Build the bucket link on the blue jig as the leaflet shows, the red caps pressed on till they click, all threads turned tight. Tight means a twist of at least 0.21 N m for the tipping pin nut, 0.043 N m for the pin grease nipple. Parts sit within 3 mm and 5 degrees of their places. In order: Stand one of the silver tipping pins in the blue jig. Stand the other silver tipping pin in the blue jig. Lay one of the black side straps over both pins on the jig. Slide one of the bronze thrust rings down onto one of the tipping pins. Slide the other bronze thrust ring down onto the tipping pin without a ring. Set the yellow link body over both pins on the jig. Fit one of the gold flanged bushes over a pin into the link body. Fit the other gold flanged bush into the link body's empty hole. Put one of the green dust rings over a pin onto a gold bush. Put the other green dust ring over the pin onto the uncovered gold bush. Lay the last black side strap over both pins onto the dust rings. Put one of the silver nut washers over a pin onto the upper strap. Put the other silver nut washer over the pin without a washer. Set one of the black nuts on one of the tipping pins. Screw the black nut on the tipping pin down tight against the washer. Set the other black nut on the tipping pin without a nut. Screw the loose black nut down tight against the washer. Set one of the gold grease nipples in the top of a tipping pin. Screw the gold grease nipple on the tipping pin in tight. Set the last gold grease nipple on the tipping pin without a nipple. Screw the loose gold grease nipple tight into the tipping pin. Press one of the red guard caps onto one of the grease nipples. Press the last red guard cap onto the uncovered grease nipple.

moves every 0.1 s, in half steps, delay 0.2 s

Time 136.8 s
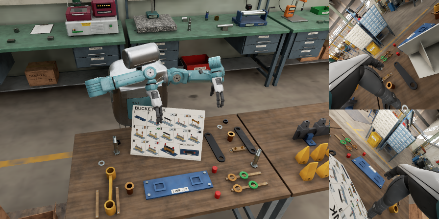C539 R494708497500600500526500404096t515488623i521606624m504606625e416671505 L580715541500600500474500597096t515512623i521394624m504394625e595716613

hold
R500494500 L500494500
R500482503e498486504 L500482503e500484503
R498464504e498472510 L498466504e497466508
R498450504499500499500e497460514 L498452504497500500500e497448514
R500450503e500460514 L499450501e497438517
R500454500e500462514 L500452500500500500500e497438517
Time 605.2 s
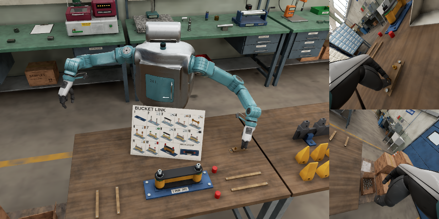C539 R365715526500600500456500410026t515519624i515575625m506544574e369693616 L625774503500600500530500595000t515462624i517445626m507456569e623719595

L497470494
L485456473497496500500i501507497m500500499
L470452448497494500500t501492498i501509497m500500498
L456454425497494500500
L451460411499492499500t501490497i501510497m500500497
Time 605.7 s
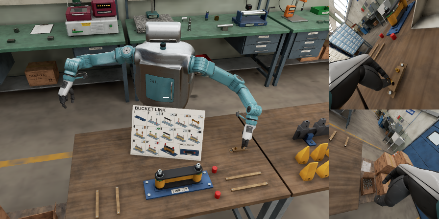C539 R365714527500600500456500410026t515519624i515575625m506544574e369693616 L623768499500600499528501596000t515462624i517445625m507456568e624717591

L446462405497490500500
L443462405497490500500t502489496m500499497
L438464410497492500500
L434464416497492500500
L435466429497492500500
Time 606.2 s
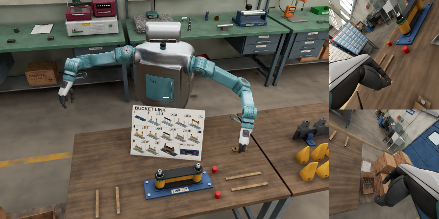C539 R365714526500600500456500410026t515519624i515575625m506544574e369693616 L609757476501600498521502598000t515461624i516445626m507456564e627709569

L440468441496492501500
L438470446496492501500e469522441
L422470447496492501500e450552437
L406466446497492500500
L398462451497490500500t501490497i502511496m500500499
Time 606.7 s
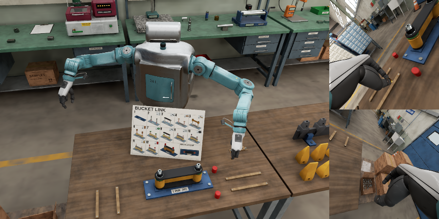C539 R365714526500600500456500410026t515519624i515575625m506544574e369693616 L592749459501600496513504599000t516461624i516445626m507455563e621707551

L396462458497490500500
L398462462496492498500
L406464465496492498500
L417470471497494500500
L434478477497494500500
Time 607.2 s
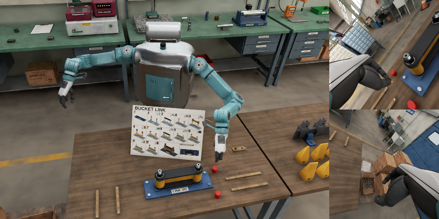C539 R365714526500600500456500410026t515519624i515575625m506544574e369693616 L565739448502600494505506600000t515462624i516446626m507455563e601715532

L454486483
L472492491
hold
L499498499
hold
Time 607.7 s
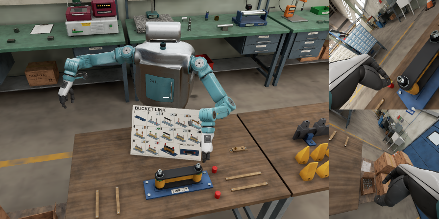C539 R365715526500600500456500410026t515519624i515575625m506544574e369693616 L552735444503600493501507600000t515462624i516446626m507455563e592715526

hold
hold
L487506501500498503500
L476510501501498504500
L476516501503500506500
L484516501
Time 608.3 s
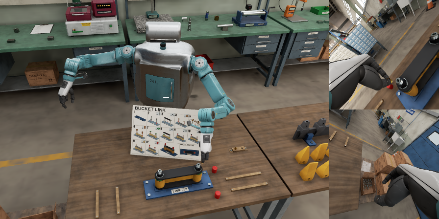C539 R365714526500600500456500410026t515519624i515575625m506544574e369693616 L550736444501600493500507600000t515462624i516446626m507455563e590716526

L493512501
hold
hold
hold
L499504499
L499506499501502499500
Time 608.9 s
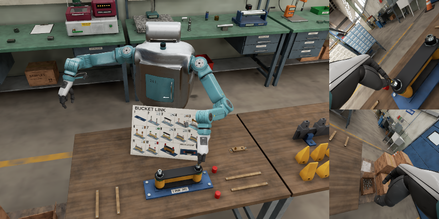C539 R365714526500600500456500410026t515519624i515575625m506544574e369693616 L548738444499600494500506600000t515462624i516446626m507455563e589717526

L500508500t503490497
L500508500
hold
hold
hold
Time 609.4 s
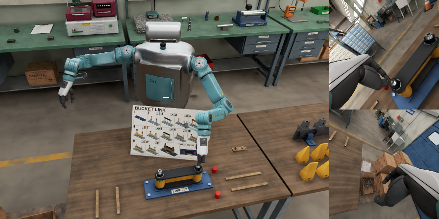C539 R365714526500600500456500410026t515519624i515575625m506544574e369693616 L548740444500600494501506600000t516462624i516446626m507455563e589718526

L500502500
L500504500
hold
hold
Lt501495498i501505498
Lt500501500i500501500
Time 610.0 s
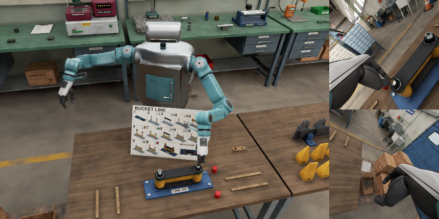C539 R365714526500600500456500410026t515519624i515575625m506544574e369693616 L548740444500600494501506600000t516462624i516445626m507455563e589718526

L499506499503500500500i500499500
L497510497506500500500t500502500i500498500
L499514496508500500500i500497500
L500516497510500499500t501503500i500497500
L500514497t501508500i499491500m500501504
Lt500508500i499491499
Lt499507499i499493499m500501508
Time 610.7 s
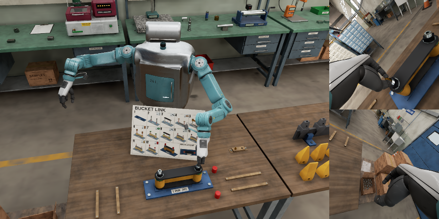C539 R365715526500600500456500410026t515519624i515575625m506544574e369693616 L547742443500600500501500600003t516467625i516442626m507455563e587717525

Lt499501500i499498500
L500500500
Lm500500502
Lt499498500i500501500m500500502
Li500501500
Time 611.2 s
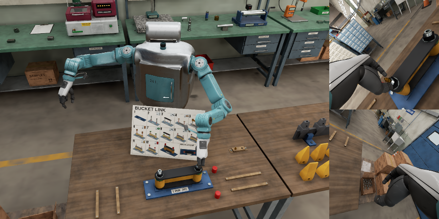C539 R365714526500600500456500410026t515519624i515575625m506544574e369693616 L547743443500600500501500600011t515472625i515434626m507457572e587717525

Lm499500502
Lm499500502e510488499
Le523470495
Le530458494
Le530456494
Le527454494
Le524454493
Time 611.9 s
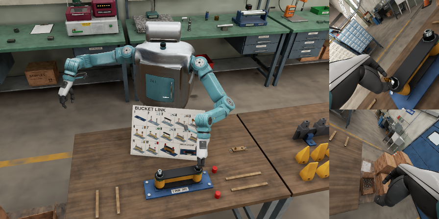C539 R365714526500600500456500410026t515519624i515575625m506544574e369693616 L547743443501600500501500600010t515471624i515435626m506457574e592710523

L500498500e520456495
Le516454493
Le513456496
Le510458496
Le507462496
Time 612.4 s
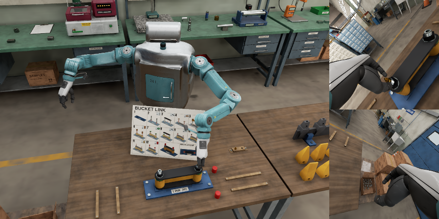C539 R365714526500600500456500410026t515519624i515575625m506544574e369693616 L547743443501600500501500600010t515471624i515435626m506457574e597698522

Le507462496
hold
L500500500
hold
hold
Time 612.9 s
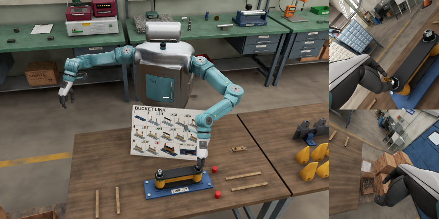C539 R365715526500600500456500410026t515519624i515575625m506544574e369693616 L547743443500600500501500600010t515471624i515435626m506457574e598691521

Li500501500
Lt500499500i500502500
L500500503t500497500i500504500
Lt500495500i500506500
Lt500495500i500506500
Lt500499500i500502500
Lt501495498i501506498m500500499
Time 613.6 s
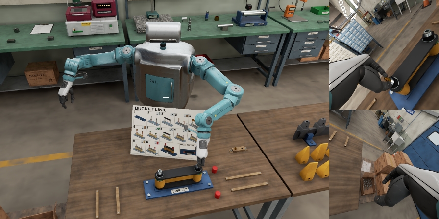C539 R365714526500600500456500410026t515519624i515575625m506544574e369693616 L547743444500600500501500600003t515467625i515440626m506457574e599691521

Lt501490497i502511496m500500497
Lt502485496i503515495
Lt501486496m500500497
L500498500500506503500m500500497
L500500500499524501500t501488496i501512495m500500497
L500500500500546500500t501490497i500510496m500500497
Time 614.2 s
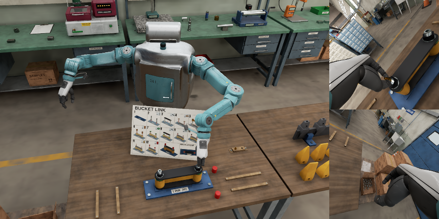C539 R365714526500600500456500410026t515519624i515575625m506544574e369693616 L547743444500600500503500600000t515464624i517443625m506457570e599691521

L500500500500566500500t501492497i500507497m500500497e514492509
L500500500500580500500t501493498i501507498m500500497
L500500500500586500500t501494498i501506498m500500497
L500500500500586500500t501490497i502510496m500500497
L501500499500588500500i502511496
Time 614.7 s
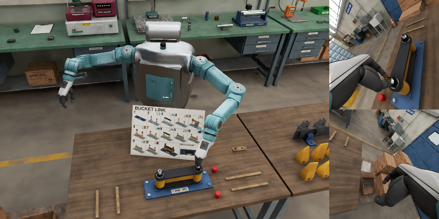C539 R365714526500600500456500410026t515519624i515575625m506544574e369692616 L547743444500600500558500581000t515465624i516443625m506456566e601691523

L501500499500586500500m500499498
L500500500500576500500t501488496i502513495
L500500500500560500500t500491497i501510497
L501500501500534500500t500497499i500503499
L501500501499508499500t500501500i500499500m500501501
